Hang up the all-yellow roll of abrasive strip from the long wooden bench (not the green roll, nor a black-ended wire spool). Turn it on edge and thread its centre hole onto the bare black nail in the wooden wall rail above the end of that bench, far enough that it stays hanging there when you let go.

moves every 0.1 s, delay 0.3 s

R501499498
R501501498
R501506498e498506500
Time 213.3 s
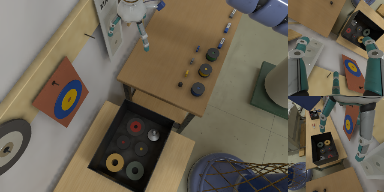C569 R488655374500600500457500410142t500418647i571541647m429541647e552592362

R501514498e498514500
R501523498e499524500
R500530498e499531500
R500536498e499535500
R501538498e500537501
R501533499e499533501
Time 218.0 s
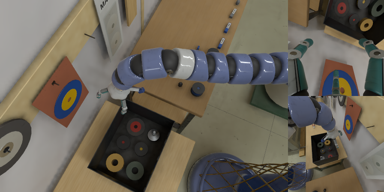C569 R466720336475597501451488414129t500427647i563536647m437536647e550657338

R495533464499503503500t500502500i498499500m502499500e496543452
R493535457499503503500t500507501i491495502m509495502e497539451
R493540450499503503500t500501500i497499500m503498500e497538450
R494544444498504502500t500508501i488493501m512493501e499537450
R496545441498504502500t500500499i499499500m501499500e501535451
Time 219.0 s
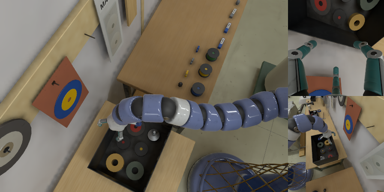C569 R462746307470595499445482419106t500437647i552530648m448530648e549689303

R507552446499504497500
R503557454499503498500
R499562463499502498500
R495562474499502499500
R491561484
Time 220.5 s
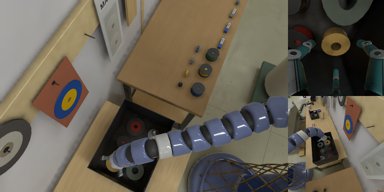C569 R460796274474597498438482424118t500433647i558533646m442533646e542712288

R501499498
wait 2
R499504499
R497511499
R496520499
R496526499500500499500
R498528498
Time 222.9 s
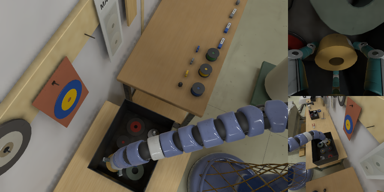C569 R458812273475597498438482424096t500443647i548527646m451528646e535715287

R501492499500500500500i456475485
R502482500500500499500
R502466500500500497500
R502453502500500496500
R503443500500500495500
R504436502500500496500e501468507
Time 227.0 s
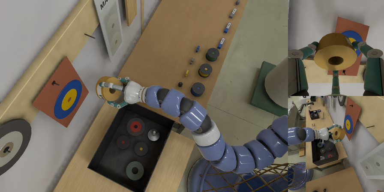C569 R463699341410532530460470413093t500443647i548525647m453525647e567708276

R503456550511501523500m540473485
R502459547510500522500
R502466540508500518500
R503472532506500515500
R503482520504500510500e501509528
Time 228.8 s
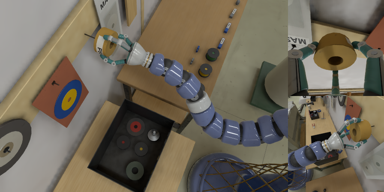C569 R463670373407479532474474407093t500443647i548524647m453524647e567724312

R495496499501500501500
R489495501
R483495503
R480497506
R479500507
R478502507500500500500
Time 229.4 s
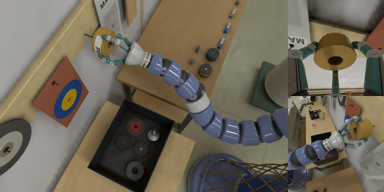C569 R461669373408478532474474407093t500443647i548524647m453524647e566723313

R479501507
R481501508
R483505506i458474485m539472486
R487509504
R493510502
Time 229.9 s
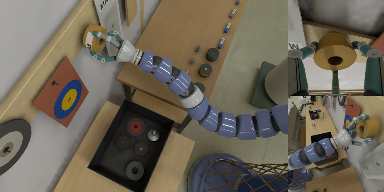C569 R452669376408477532474474407093t500443647i548524647m453524647e562721318

R497509500
hold
R499503498
hold
hold
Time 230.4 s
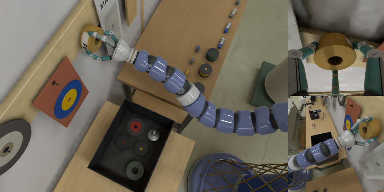C569 R448673378408478532474474407093t500442647i548524647m453524647e560722323

hold
R500499499
Rt500537493i459473485m540474485
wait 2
R501499498t500522498i474482495m525483495
Rt500504500i495497500m504497500
Rt500498500i501501500m499501500
Rt500497500i503502500m497502500
Rt500493500i508504500m493504500
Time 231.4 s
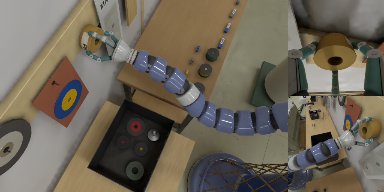C569 R448673378408478532474474407093t500443647i547525647m452524646e560722323

Rt500489500i512508500m490508500
Rt500493500i509507500m492507500
Rt500498500i504504500m497505500
hold
Ri499500500
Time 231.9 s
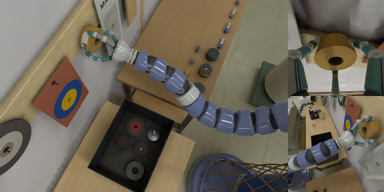C569 R448673378408478532474474407110t500435647i555529647m445528647e560722323

R503499497t500499500i501501500m499501500
R510500493
R520500488t500495500i504503500m496503500
R534500482
R545498478t500493500i506504500m494504500
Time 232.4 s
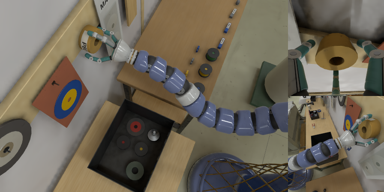C569 R448673378408478532474474407119t500432647i559534647m442533647e560722323

R550498474e525515465
R550497475t500495500i505502500m495503500e525513466
R542499478e522511471
R531498484e516507479
R519499490
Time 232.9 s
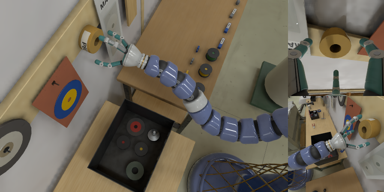C569 R459673373408478532474474407132t500426647i564537647m436537647e567727314

hold
hold
hold
hold
hold
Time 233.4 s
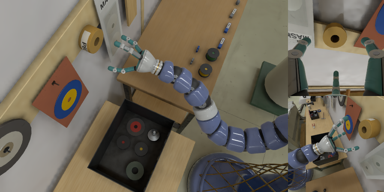C569 R473674367408478532474474407141t500422647i568539647m432539647e573730305

hold
hold
hold
hold
hold
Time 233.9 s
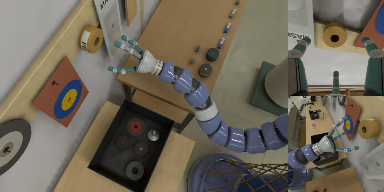C569 R473673366408478532474474407141t500422647i568539647m432539647e573730305

hold
hold
hold
hold
hold
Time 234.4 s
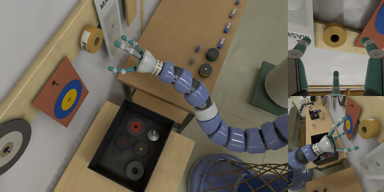C569 R473673366408478532474474407141t500422647i568539647m432539647e573730305

done
